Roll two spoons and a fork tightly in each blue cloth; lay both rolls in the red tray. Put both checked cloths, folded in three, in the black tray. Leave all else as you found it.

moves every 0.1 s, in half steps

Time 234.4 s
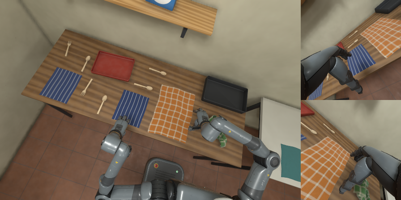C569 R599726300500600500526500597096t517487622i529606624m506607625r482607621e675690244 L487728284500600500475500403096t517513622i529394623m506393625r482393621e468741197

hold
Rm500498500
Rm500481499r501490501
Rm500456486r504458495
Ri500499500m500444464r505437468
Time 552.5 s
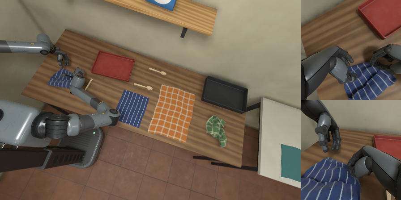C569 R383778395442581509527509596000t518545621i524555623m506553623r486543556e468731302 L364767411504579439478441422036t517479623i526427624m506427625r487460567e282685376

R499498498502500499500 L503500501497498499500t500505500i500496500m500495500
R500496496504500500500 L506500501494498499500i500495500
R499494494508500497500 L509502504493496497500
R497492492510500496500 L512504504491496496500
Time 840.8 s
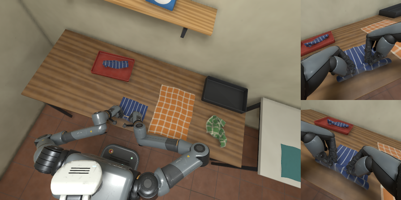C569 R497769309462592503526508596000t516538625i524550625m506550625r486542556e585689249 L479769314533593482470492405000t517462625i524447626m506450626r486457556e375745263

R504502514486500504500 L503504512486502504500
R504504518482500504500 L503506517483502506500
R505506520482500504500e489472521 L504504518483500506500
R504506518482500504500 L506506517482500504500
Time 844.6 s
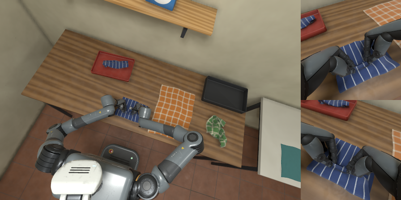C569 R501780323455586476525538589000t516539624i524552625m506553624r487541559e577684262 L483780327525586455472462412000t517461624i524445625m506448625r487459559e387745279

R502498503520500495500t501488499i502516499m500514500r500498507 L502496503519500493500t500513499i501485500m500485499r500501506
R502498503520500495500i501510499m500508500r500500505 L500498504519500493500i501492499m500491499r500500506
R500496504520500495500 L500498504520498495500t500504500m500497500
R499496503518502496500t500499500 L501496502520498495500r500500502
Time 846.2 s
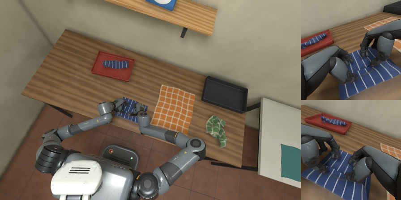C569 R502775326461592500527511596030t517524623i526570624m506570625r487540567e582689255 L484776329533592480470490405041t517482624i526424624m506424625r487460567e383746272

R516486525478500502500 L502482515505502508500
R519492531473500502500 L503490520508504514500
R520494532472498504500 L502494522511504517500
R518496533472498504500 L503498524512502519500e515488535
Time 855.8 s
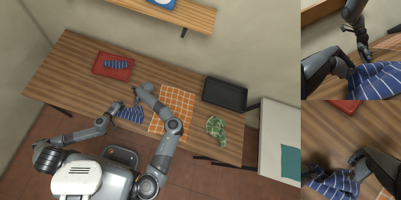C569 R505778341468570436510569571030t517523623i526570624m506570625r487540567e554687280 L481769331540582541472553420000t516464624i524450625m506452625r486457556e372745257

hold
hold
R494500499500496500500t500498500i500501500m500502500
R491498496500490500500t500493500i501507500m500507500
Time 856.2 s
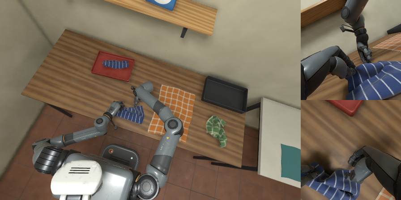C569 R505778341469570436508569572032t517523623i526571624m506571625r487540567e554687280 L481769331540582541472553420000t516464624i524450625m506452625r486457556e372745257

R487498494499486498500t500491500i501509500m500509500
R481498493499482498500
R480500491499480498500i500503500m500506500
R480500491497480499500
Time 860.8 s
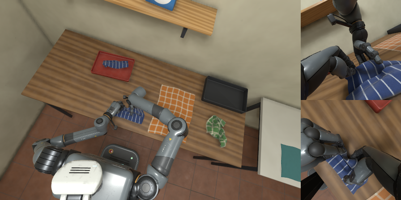C569 R497773324487569429492571570049t517514623i526579624m506579625r487540567e557680279 L481769331540582541472553420000t516464624i524450625m506452625r486457556e372745257

hold
hold
R503500498500502500500
R509500499500504500500
R513498499498506501500
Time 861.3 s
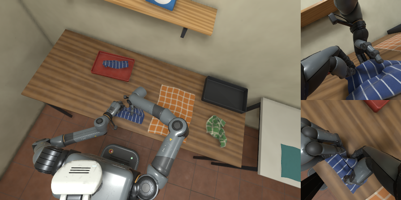C569 R498773324486569429493571570049t517514623i526579624m506579625r487540567e558680278 L481769331540582541472553420000t516464624i524450625m506452625r486457556e372745257

R518498498498508501500
R521498499498508501500
R521498499499508503500
R519498500498508504500
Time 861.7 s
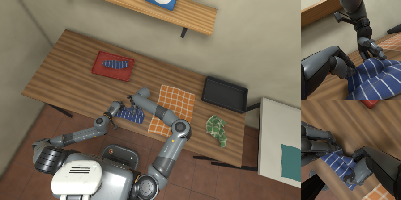C569 R502773324480568429496571570049t517514623i526579624m506579625r487540567e561679276 L481769331540582541472553420000t516464624i524450625m506452625r486457556e372745257

R519498500498510501500
R517498501498510501500
R518496503499510503500
R518498503499510503500
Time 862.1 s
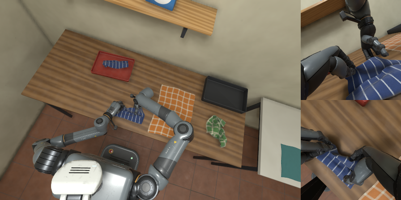C569 R506772324474567430500572569049t517514623i526579624m506579625r487540567e564679274 L481769331540582541472553420000t516464624i524450625m506452625r486457556e372745257

R518498503501510502500e513492490
R517498501501508502500e509488492
R513498502501506502500e509494492
R510500501500504500500
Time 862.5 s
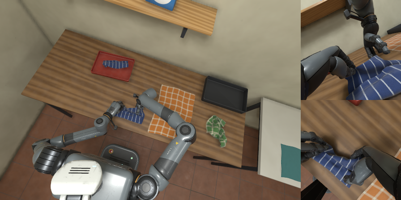C569 R509772324469567432503572570049t517514623i526579624m506579625r487540567e566678272 L481769331540582541472553420000t516464624i524450625m506452625r486457556e372745257

R508498502500504500500
hold
R500500500
hold
hold
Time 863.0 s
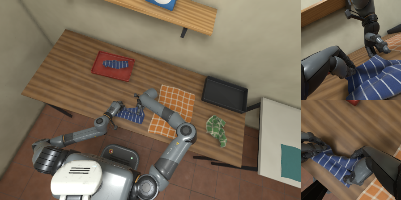C569 R510772325468567433504572569049t517514623i526579624m506579625r487540567e567678272 L481769331540582541472553420000t516464624i524450625m506452625r486457556e373744257

R501502502t500503500i500497500m500497500
Rt500505500i500495500m500495500
R500502504m500495500
R500504504502502499500t500504500i500495500m500495500
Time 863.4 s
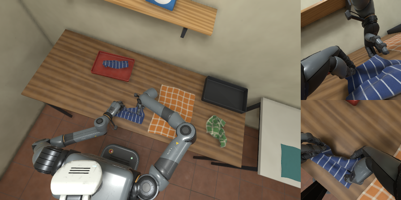C569 R510772325468567433504572569040t517518623i526575625m506574625r487540567e567678272 L481769331540582541472553420000t516464624i524450625m506452625r486457556e372744257

R499504503t500504500i500495500m500495500
R499504503m500495500
R500504504t500503500i500496500m500495500
R500504504501502502500t500503500i500496500m500495500
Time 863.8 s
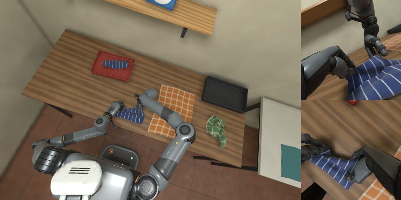C569 R510773326468568434505571570030t517522623i526569625m506568625r487540567e566679272 L481769331540582541472553420000t516464624i524450625m506452625r486457556e372744257

R500502504t500504500i500496500m500495500
R502502503t500504500i500495500m500495500
R502504503502500499500t500504500i500495500m500495500
R500504504502502499500t500504500i500495500m500495500
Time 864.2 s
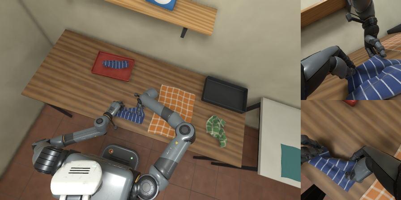C569 R510774327467568434506571570021t517526623i525564625m506563625r487540567e566680272 L481769331540582541472553420000t516464624i524450625m506452625r486457556e372744257

R499504503t500504500i500495500m500495500
R500504504t500504500i500495500m500494500
R500504504502500499500t500504500i500495500m500494500
R500502504t500504500i500495500m500494500
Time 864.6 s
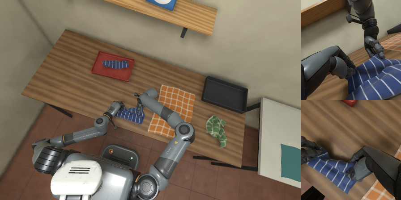C569 R510775328467569435507570571009t517531623i524558625m506555625r487540567e566680273 L481769331540582541472553420000t516464624i524450625m506452625r486457556e372744257

R499502503503502501500t500504500i500495500m500494500
Rt500504500i500495500m500494500
R501500502t500504500i499494500m500494499
Rt500505500i499494499
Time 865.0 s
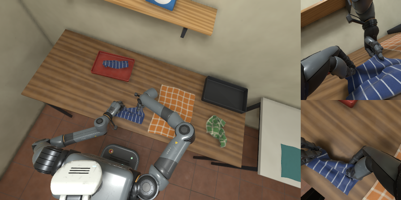C569 R510775329466569436507569572000t517535623i524553625m506549625r487540567e566680273 L481769331540582541472553420000t516464624i524450625m506452625r486457556e372744257

R500500500t500505500
Rt500505500m500499500
Rt500506500i500497499
Rt500504499i500498499m500498499
Rt501508498i500495499m500496498r500500499
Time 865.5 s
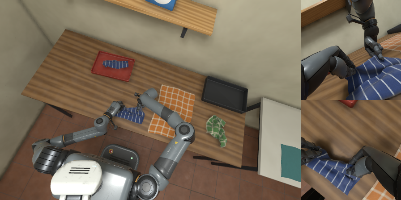C569 R510775329466569436507569572000t517537625i524551625m506549625r487540567e566680273 L481769331540582541472553420000t516464624i524450625m506452625r486457556e372744257

Rt501511496i499493498m500495497r500500497
hold
Rr500500497
Rr500500497
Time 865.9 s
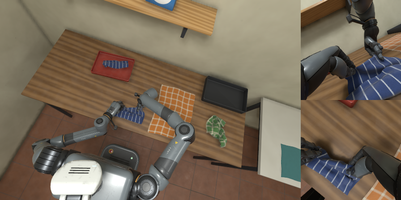C569 R510775329466569436507569572000t517537624i524551625m506548625r487540564e566680273 L481769331540582541472553420000t516464624i524450625m506452625r486457556e372744257

Rr500500497 L500500500498500501500
R501500502500502500500r500500497 L502500503494500501500
R503498505r500500497 L503502505490500504500
R503498508498504501500 L504506510485500507500
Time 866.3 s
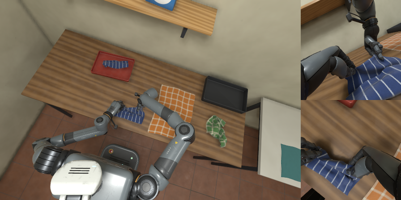C569 R510775329466569437508569572000t517537624i524550625m506548625r487540560e566680273 L481769332539584538472551419000t516464624i524450625m506452625r486457556e373744259

R504498510498506501500r500501498 L505508511482500509500
R504500510498506501500r500501498 L505508511482500509500
R504498510498506501500 L505506511481500507500
R503498508498506501500r500501499 L505506511481500507500
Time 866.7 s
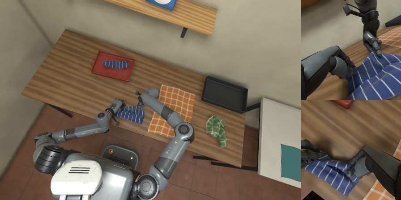C569 R511775331462568437510570570000t517537624i524550625m506548625r487541557e565681273 L482771334533591526469536412000t516464624i524450625m506452625r486457556e374743267

R503498508498506501500 L503506512482500509500
R504500510498506501500r500501499 L503508512480500510500e510488543
R504500510 L505506511482500509500e511488540
R503500508498504501500 L504506510485500507500
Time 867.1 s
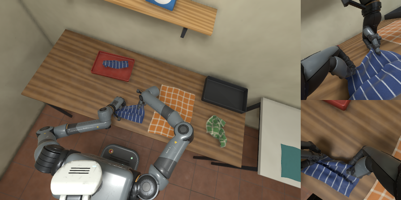C569 R512774333459567438512571569000t517537624i524550625m506548625r486542556e565682273 L483773336527595513467522408000t516464624i524450625m506452625r486457556e377741275

R501498506498504501500 L503504508487500506500
R502498503 L501502506490500504500
R501498502500502500500 L502500503495500503500
hold
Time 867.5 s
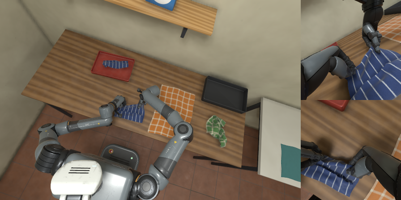C569 R512774334458566438513572568000t517537624i524550625m506548625r486542556e565683274 L483774337525597506467515407000t516464624i524450625m506452625r486457556e378740279

hold
R500500500
L499500498
Lt501496498i500498500m500497499r500501503
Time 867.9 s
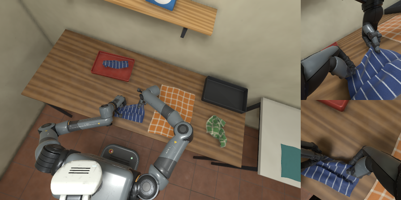C569 R512774334458567439514572568000t517537624i524550625m506548625r486542556e565682274 L483774337524597506467514407000t516464624i524450625m506452625r486457556e379740279

Lt501508499i501485501m500484500r500501505
L500500500t500517500i502476500m500476500r500504507
Lt500518500m500481500r500502507
Li501486499m500486500r500500506
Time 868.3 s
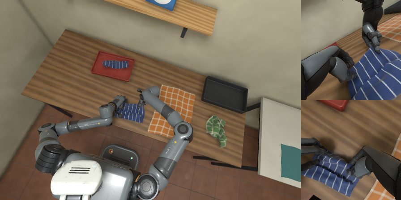C569 R512774334458566439514572568000t517537624i524550625m506548625r486542556e565683274 L483774337524597506467514407029t517477624i526431625m506431625r487461563e379740279

hold
Li500498500r500499502
Li500499500
hold
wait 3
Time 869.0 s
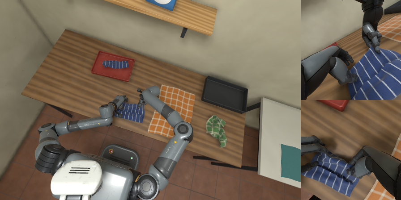C569 R512774334458566439514572568000t517537624i524550625m506548625r486542556e565683274 L483774337524597506467514407040t517482623i526425625m506425625r487459567e379740279

L501500502496500500500
L501498506490500504500
L504496510484500505500
L505494511481500507500
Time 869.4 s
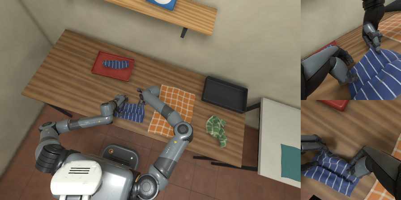C569 R512774334458567439514572568000t517537624i524550625m506548625r486542556e565683274 L483774338522597501466509406041t517482623i526425625m506425625r487459567e380739282

L504490510478500506500
L504488510478500506500
L504486510477500505500
L504486510477500505500
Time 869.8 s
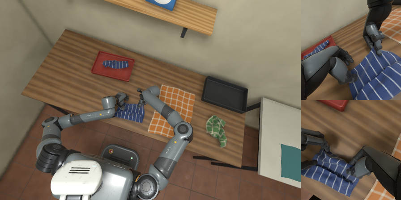C569 R512774334458567439514572568000t517537624i524550625m506548625r486542556e565683274 L484771340518597484467490406041t517482623i526425625m506425625r487459567e384736288

L505486511477500505500
L507488512480500505500
L509492511480502505500
L509494511479504508500
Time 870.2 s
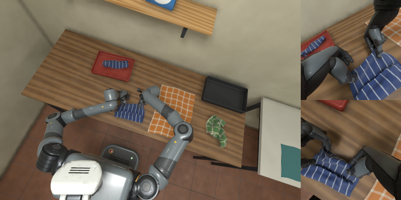C569 R512774334458567439514572568000t517537624i524550625m506548625r486542556e565683274 L485769341515594470467476409041t517482623i526425625m506425625r487459567e390734294

L512496511480506510500
L515500512480506510500
L515502512481506507500
L515502512481506507500
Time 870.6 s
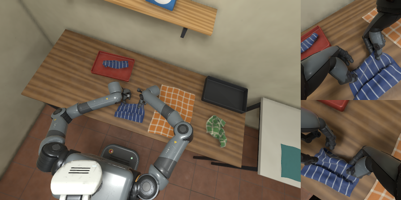C569 R512774334458567439514572568000t517537624i524550625m506548625r486542556e565682274 L488769344506588454466458416041t517482623i526425625m506425625r487459567e398730301

L515500512480506510500
L515500512480506510500
L515502512481506507500
L514504510481506507500
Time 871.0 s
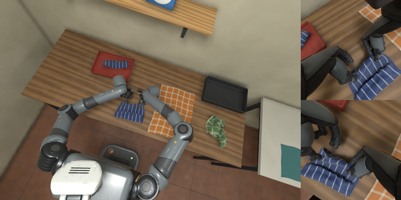C569 R512774334458567439514572568000t517537624i524550625m506548625r486542556e565682274 L491769346498580441465444425041t517482623i526425625m506425625r487459567e407727306

L511502510484506508500
L510500508485506507500
L508500505490504504500
L507500503495502503500
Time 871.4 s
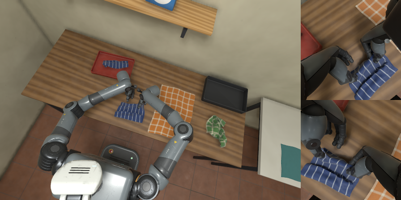C569 R512774334458567439514572568000t517537624i524550625m506548625r486542556e565682274 L492769347492573432465435433041t517482623i526425625m506425625r487459567e415723309

hold
hold
L498500501500500500500
hold
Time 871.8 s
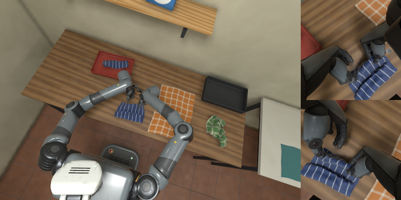C569 R512774334458567439514572568000t517537624i524550625m506548625r486542556e565683274 L493769348491572431466433434041t517482623i526425625m506425625r487459567e416723309

L500500500
hold
R499496498502500499500 L501504497499498498500
R500494496504502500500 L502506496499496498500
R500492493507502500500 L503510493497492499500
